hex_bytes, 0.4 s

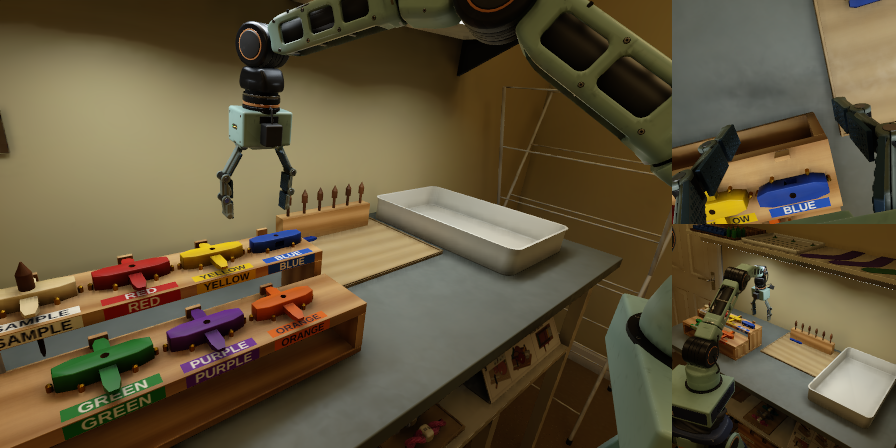R -135 234 682, -5 100 7, 79 0 62, 106. Base. Camera 409, 3 36 93, 100 -7 0

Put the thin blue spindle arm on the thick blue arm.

A83CBB97E8058758123BF800800800
